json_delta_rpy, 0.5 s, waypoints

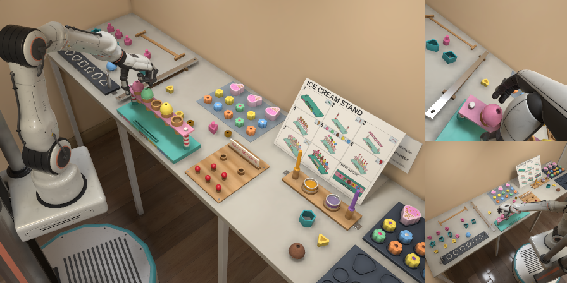R 465 366 153, -1 1 -100, 96 28 -1, 84, tips 21 13 177, 33 119 179, 9 119 178, -14 58 90, -31 57 81. Base. Camera 152 -1036 1204, 30 64 -70, 90 -43 0

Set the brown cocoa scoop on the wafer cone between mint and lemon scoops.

{"arm": {"position": {"x": 0.1, "y": 0.2, "z": 12.1}, "thumb": {"thumb_x": 0.2, "thumb_y": 0.8, "thumb_z": 0.0}, "index": {"index_x": 0.0, "index_y": 0.5, "index_z": 0.0}, "middle": {"middle_x": -0.1, "middle_y": 0.3, "middle_z": -0.1}, "ring": {"ring_x": 0.0, "ring_y": -1.1, "ring_z": 4.1}, "little": {"little_x": 0.8, "little_y": -1.1, "little_z": 3.2}}, "base": {"forward": 0.0, "left": -0.1, "turn_left": 0.0}}
